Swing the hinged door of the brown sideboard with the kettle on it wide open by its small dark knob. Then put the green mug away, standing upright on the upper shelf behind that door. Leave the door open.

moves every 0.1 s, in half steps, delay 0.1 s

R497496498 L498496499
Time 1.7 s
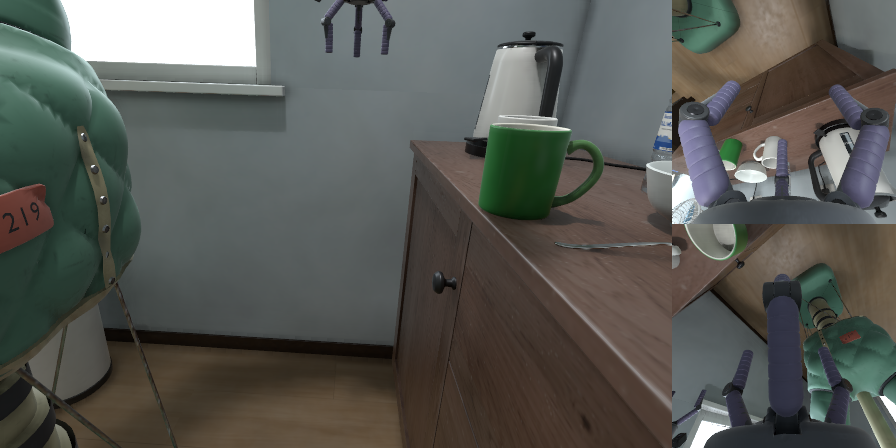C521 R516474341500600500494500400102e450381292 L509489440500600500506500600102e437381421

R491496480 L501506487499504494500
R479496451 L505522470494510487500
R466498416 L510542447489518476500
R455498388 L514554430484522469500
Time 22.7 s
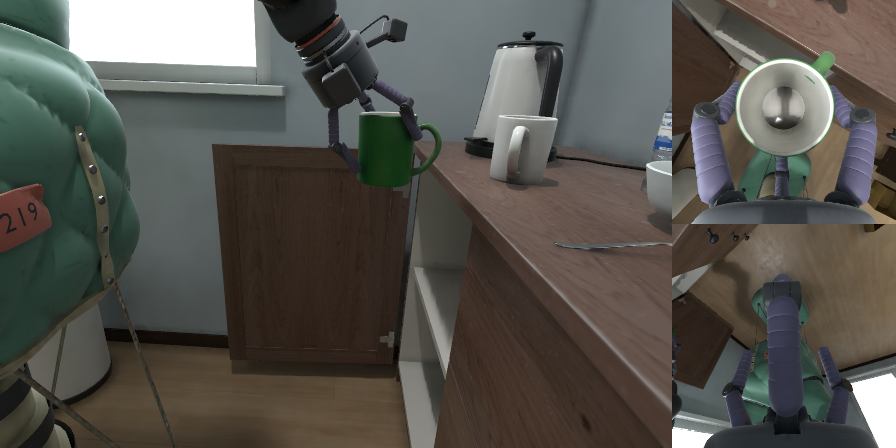C521 R487474264500600500494500400102e410371255 L517523381556579526572469438092e447399395

L495532530
hold
hold
hold
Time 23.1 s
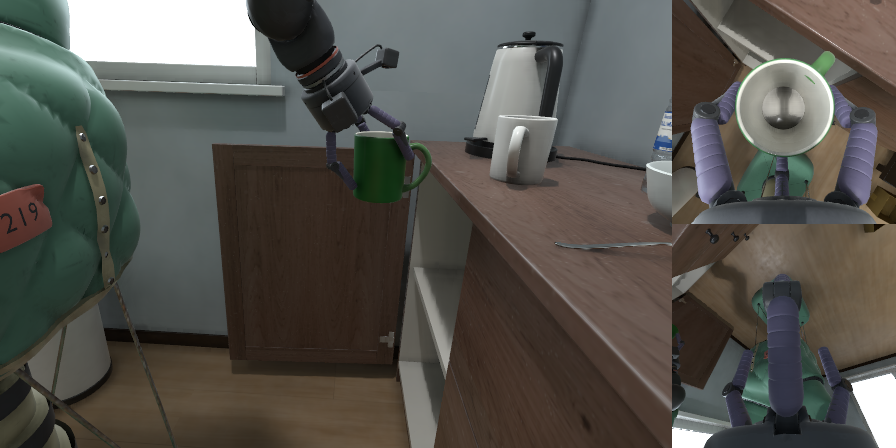C521 R487474264500600500494500400102e410371255 L516529386555579527574469440092e450405397

hold
hold
hold
L499496497
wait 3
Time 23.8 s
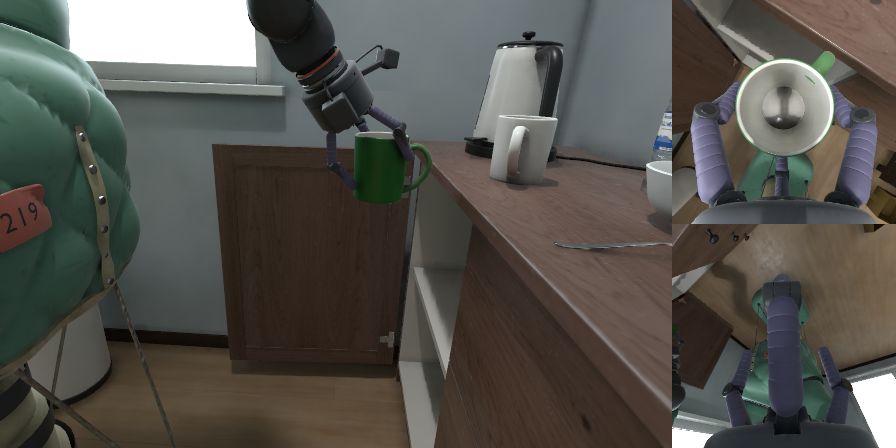C521 R487474264500600500494500400102e410371255 L517529386555579527574469440092e450405397

hold
R497500501 L497498501
R497510501e506514499 L497508501e503514499
R497528501e506530499 L497524501e503530499
R498546499e506548499 L497544501e506548499
R498560499e507556500 L497558501e507562497
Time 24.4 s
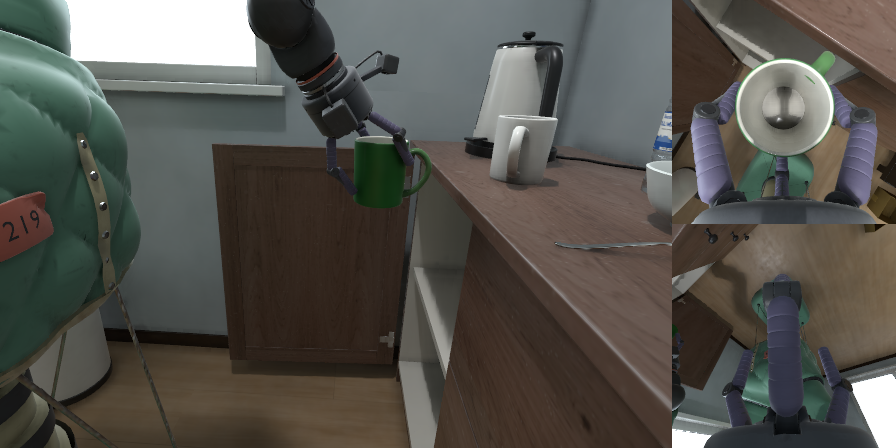C521 R487476264500600500494500400102e411373255 L517531386555579527574469440092e450407397

R498560499e508554498 L497558501e507562497
R497556501e506554499 L497554501e504558498
R499550502e503552499 L498548499e503554499
R499552502e503554499 L498550499e503556499
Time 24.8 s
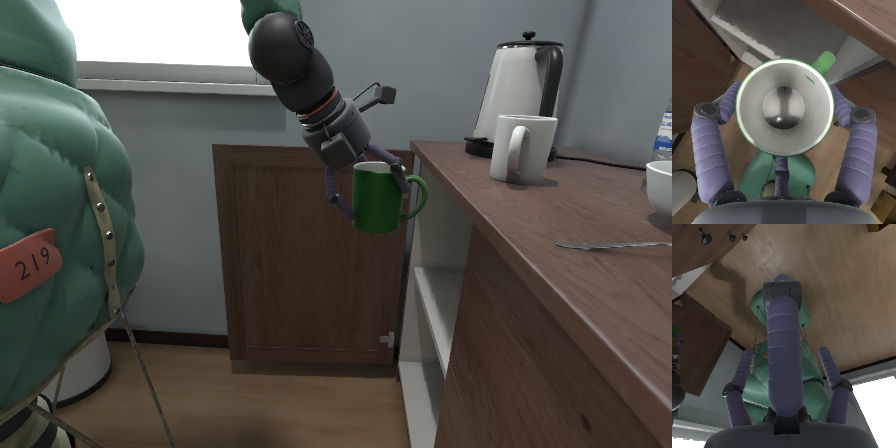C521 R487487263500600500494500400102e411381255 L516542386555579527574469440092e451416397

R499552502e503556499 L498552499e501558498
R497554501e503558499 L497552501e501558498
R497552501e502558501 L499550502e500556500
R497550501e503554499 L497548501e500554500
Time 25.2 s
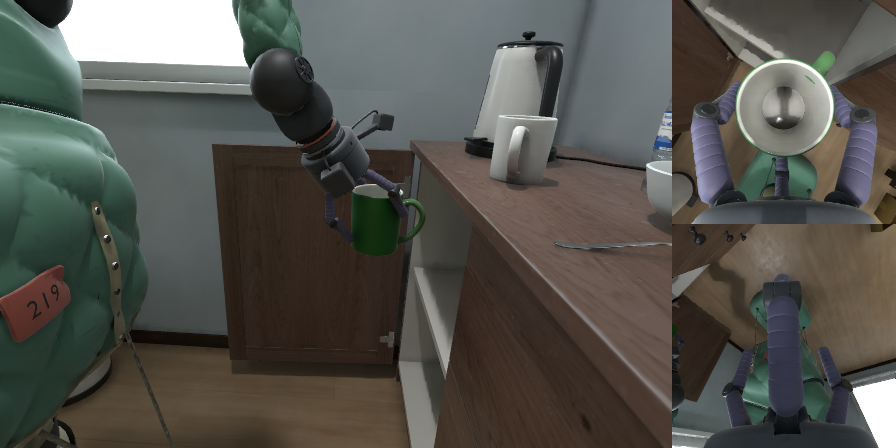C521 R487496264500600500494500400102e411390255 L516551386555579527574469440092e451425397

R497542501e500554500 L497542501e497550501
R497530501e497544501 L497528501e496538500
Le496522500
L500500500
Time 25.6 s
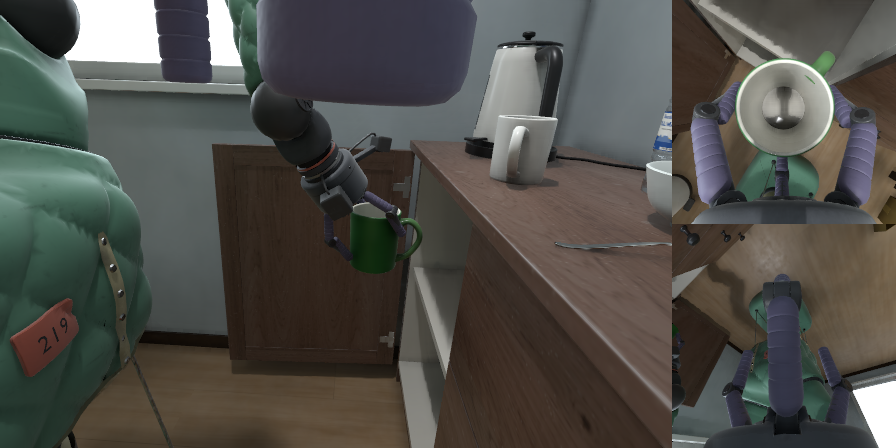C521 R487503264500600500494500400102e411399255 L516558386555579527574469440092e451433397

hold
hold
L497528508
L499558516
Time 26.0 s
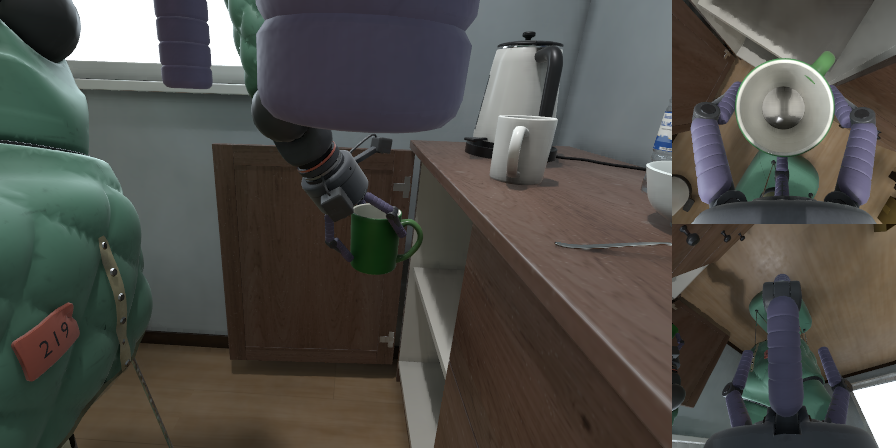C521 R487503264500600500494500400102e410401255 L517559386555579527574469440092e450434397

L498596525
R500498500 L501616532501500498500
L504628534
L512630534
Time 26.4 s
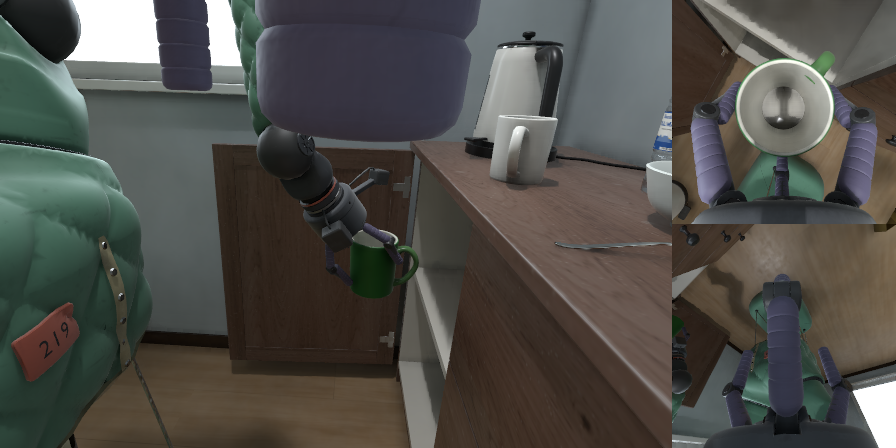C521 R487503264500600500494500400102e410401255 L517574390555579528574469440092e455444398

L527622532500502500500
L545612529
R497498501 L569594525500504500500
L587576520
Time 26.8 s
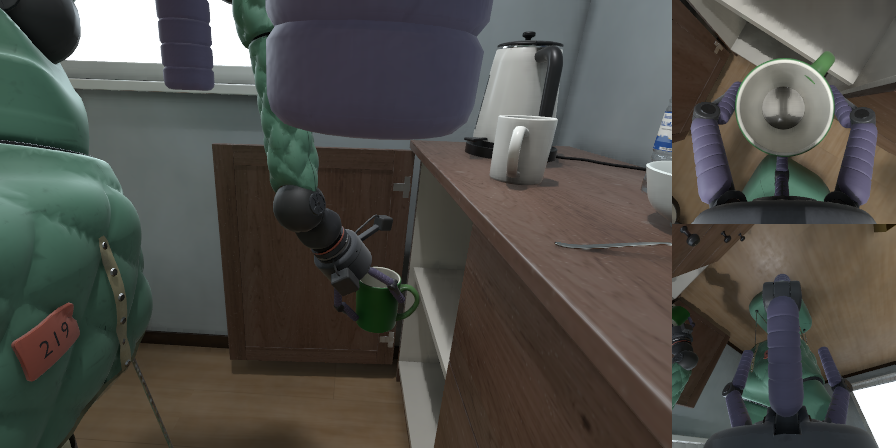C521 R487503264500600500494500400102e410401255 L522595395555579527574470439092e463464401

L601554513499506497500
L609536508499506497500
L614520504499506497500
L617510504500506500500
